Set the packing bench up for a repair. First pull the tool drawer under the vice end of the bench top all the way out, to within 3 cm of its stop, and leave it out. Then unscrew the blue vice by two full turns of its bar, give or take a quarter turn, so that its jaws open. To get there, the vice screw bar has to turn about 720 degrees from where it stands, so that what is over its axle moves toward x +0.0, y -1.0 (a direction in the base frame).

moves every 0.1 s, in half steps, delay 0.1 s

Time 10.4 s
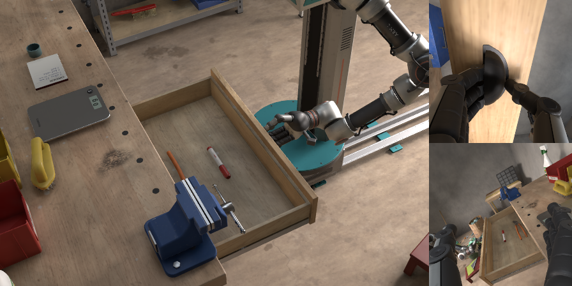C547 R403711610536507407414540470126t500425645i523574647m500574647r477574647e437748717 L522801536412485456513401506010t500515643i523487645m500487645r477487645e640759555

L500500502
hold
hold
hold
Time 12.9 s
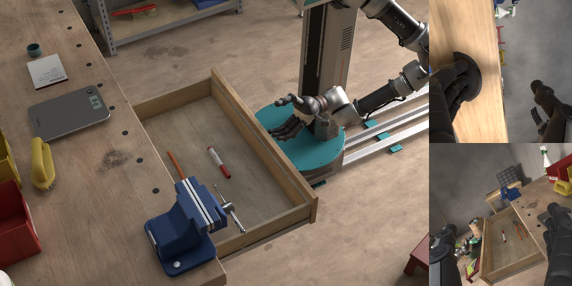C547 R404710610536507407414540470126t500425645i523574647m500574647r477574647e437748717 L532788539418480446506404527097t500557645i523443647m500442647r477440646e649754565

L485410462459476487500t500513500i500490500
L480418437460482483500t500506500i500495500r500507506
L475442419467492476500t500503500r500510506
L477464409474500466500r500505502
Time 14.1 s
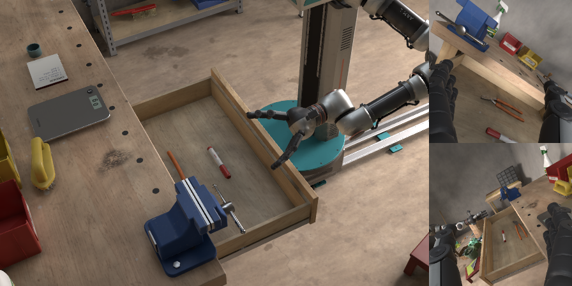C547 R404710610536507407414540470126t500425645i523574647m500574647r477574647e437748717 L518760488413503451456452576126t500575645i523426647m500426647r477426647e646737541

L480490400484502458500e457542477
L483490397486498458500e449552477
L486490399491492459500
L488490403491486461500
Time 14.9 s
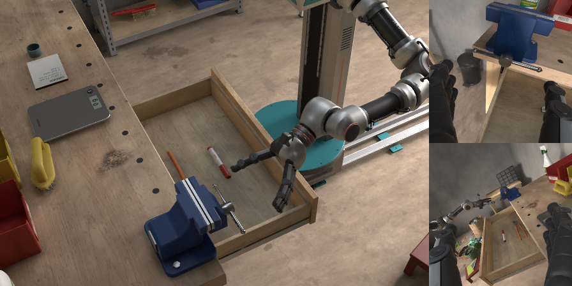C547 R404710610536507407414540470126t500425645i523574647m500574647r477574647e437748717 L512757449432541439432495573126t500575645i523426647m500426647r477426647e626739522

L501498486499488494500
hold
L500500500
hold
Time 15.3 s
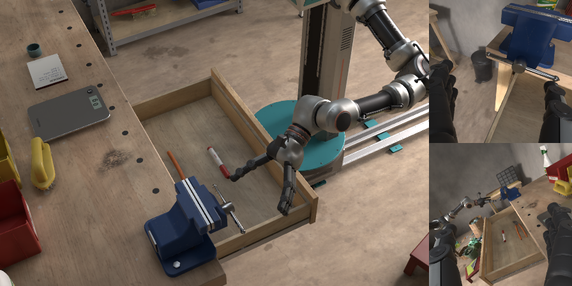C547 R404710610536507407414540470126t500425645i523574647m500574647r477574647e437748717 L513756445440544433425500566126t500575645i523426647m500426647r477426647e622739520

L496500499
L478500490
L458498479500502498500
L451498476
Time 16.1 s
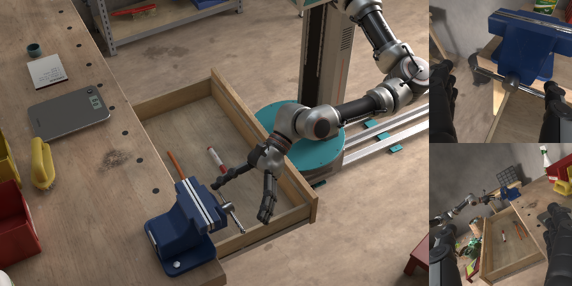C547 R404710610536507407414540470126t500425645i523574647m500574647r477574647e437748717 L500757439440544433426501567126t500575645i523426647m500426647r477426647e612734513

L492536503
L500554498
L506570491500500500500
L519578468
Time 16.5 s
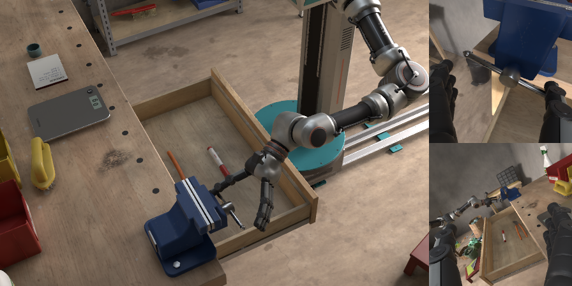C547 R404710610536507407414540470126t500425645i523574647m500574647r477574647e437748717 L499765439440544433426500567126t500576645i523426647m500426647r477426647e610739514

L529570446
L538548430
L543522421
L544490419t500494503
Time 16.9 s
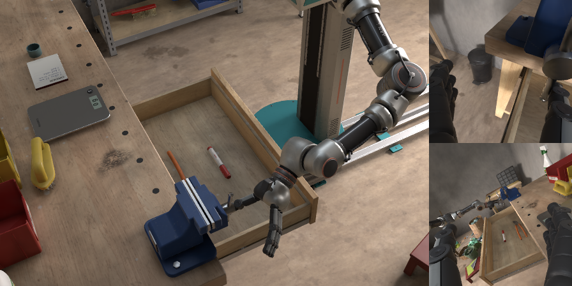C547 R404710610536507407414540470126t500425645i523574647m500574647r477574647e437748717 L505777428439544434426499567126t500581642i523426647m500426647r477426647e608739513

L543458421t500492504
L535430435t500490505
L524410455t500488505
L507402484t500488505
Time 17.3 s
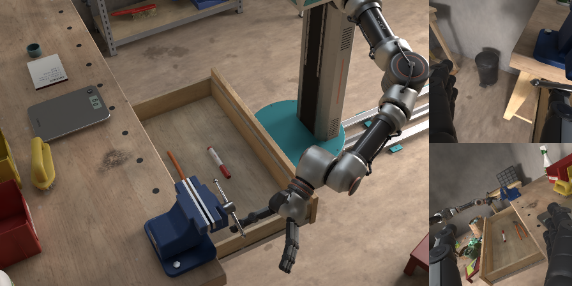C547 R404710610536507407414540470126t500425645i523574647m500574647r477574647e437748717 L513768414440545434427501568126t500580643i523426647m500426647r477426647e608727508

L492402512t500490504
L479414540t500495502
L468434561t500499500
L459462577t500503499
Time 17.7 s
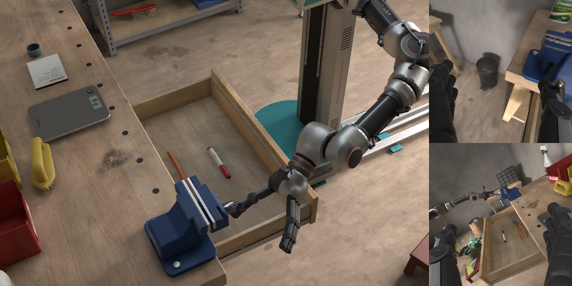C547 R404710610536507407414540470126t500425645i523574647m500574647r477574647e436748717 L511751419440544433426502567122t500566649i523426647m500426647r477426647e611711507

L456490583t500507497
L457520579t500510496
L464546570t500513495
L475572551t500515494
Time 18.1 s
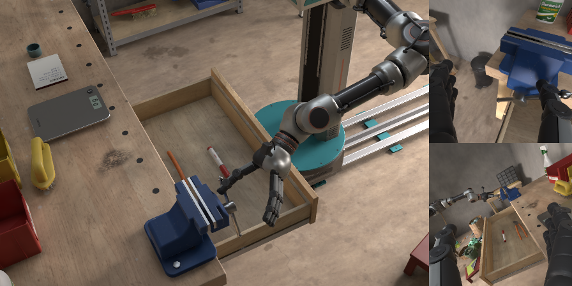C547 R404710610536507407414540470126t500425645i523574647m500574647r477574647e437748717 L503751435440544433426501567121t500565648i523426647m500426647r477426647e612703506

L487588529t500514494
L502594502t500512495
L516592477t500509496
L528576454
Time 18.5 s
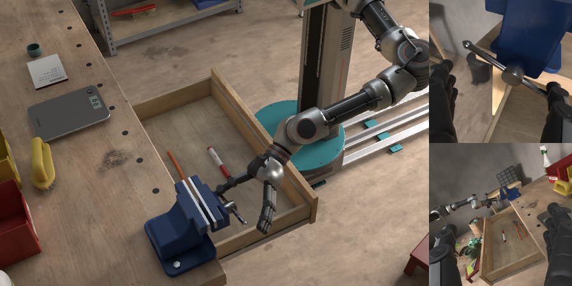C547 R404710610536507407414540470126t500425645i523574647m500574647r477574647e437748717 L501768438440544433425499567126t500580643i523426647m500426647r477426647e610717507

L537556434t500500499
L541526423t500496502
L545498421t500492505
L540468430t500489507
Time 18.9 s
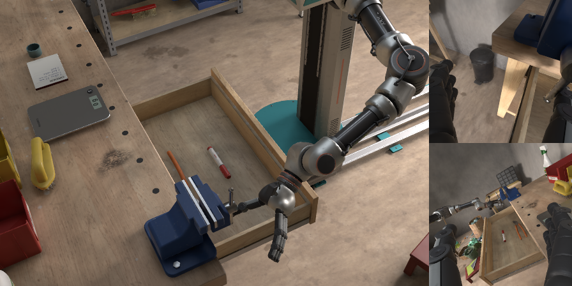C547 R403710610536507407414540470126t500425645i523574647m500574647r477574647e437748717 L508778425440545434426500567126t500588638i523426647m500426647r477426647e608722507

L532448443t500486508
L524436455t500484508
L517420469t500485507
L505408485t500487505
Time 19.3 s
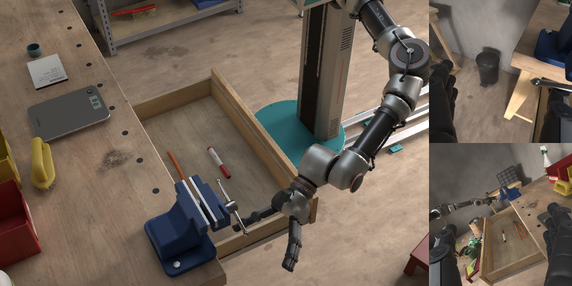C547 R404710610536507407414540470126t500425645i523574647m500574647r477574647e436748717 L514768415440545434426502568126t500579644i523426647m500426647r477426647e607715506

L490404512t500490504
L477412541t500495502
L466434561t500500499
L461460574t500504498
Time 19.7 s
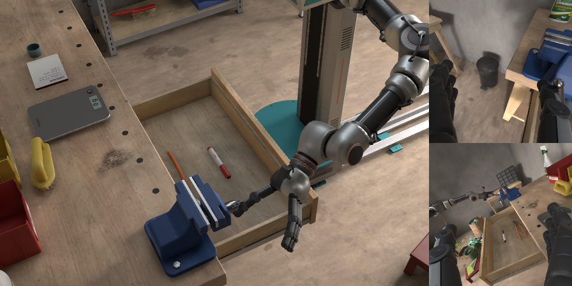C547 R404710610536507407414540470126t500425645i523574647m500574647r477574647e436748717 L512750420440544433426502567121t500565649i523426647m500426647r477426647e611705506

L458492581t500508497
L459518579t500511496
L465542563t500514495
L474552545t500515494
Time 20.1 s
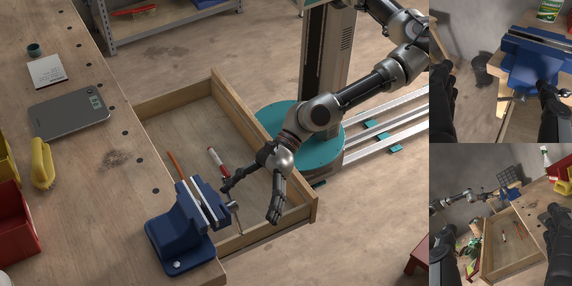C547 R404710610536507407414540470126t500425645i523574647m500574647r477574647e437748717 L505751435440544433426501567121t500565649i523426647m500426647r477426647e613701507

L485548529t500514494
L493536516t500511495
L499520506t500508496
hold
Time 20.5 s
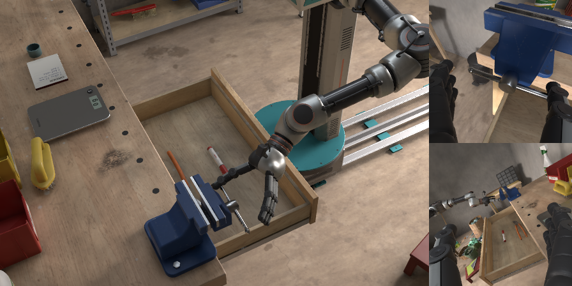C547 R404710610536507407414540470126t500425645i523574647m500574647r477574647e437748717 L502759440440544433426500567126t500579643i523426647m500426647r477426647e611705506

Lt500502499
L500500502t500501500
L505498505t500499501
L525494514t500498501
L545486524501500496500t500498501
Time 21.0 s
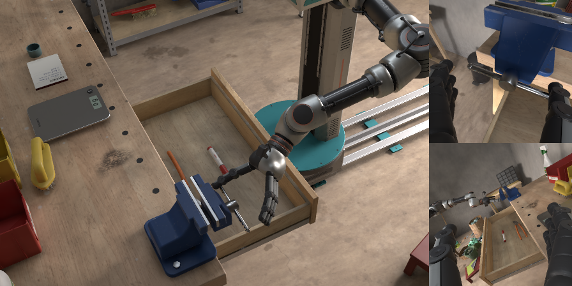C547 R404710610536507407414540470126t500425645i523574647m500574647r477574647e437748717 L502760441440544433425500567126t500580643i523426647m500426647r477426647e611705506

L557474534510500490500t500497501
L562466540519502482500
L562462540524502477500t500497502
L556462539526500477500t500498501
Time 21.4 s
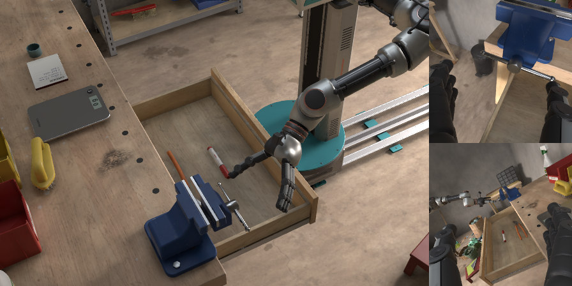C547 R404710610536507407414540470126t500425645i523574647m500574647r477574647e437748717 L514755448444553436425500567126t500577644i523426647m500426647r477426647e618688510

L545464536527502479500
L538468530523502482500t500499500
L528474521518502487500
L521484514512502490500
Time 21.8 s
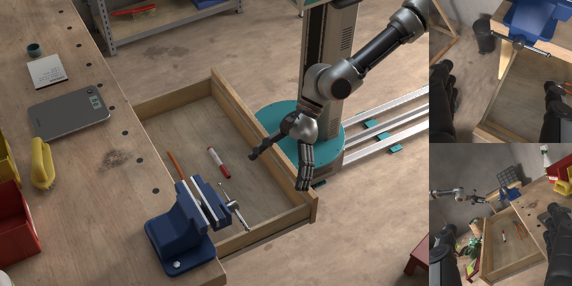C547 R404710610536507407414540470126t500425645i523574647m500574647r477574647e437748717 L525748456454572448425500567126t500575645i523426647m500426647r477426647e618666517

hold
L502498502
hold
hold
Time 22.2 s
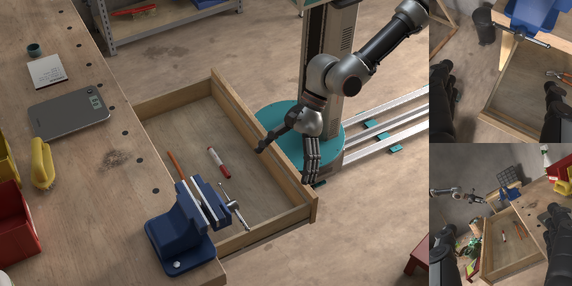C547 R404710610536507407414540470126t500425645i523574647m500574647r477574647e437748717 L528746458457576452426500567126t500575645i523426647m500426647r477426647e619663519

hold
hold
hold
hold
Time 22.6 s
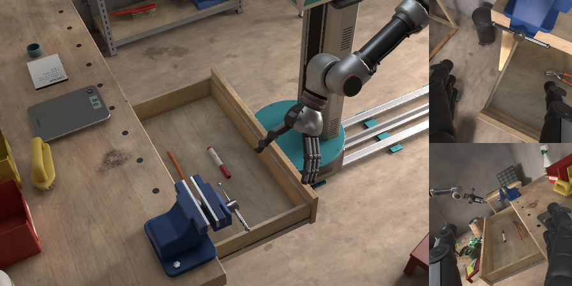C547 R404710610536507407414540470126t500425645i523574647m500574647r477574647e437748717 L528746458457576452426500567126t500575645i523426647m500426647r477426647e619663519

hold
hold
hold
hold
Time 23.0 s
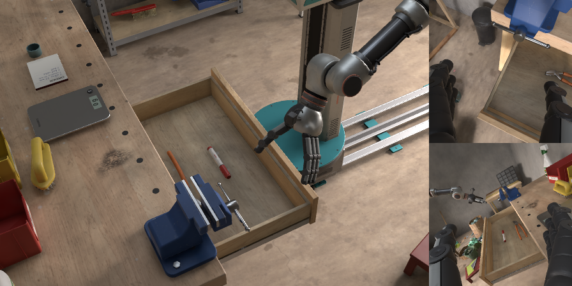C547 R404710610536507407414540470126t500425645i523574647m500574647r477574647e437748717 L528746458457576452426500567126t500575645i523426647m500426647r477426647e619663519

done
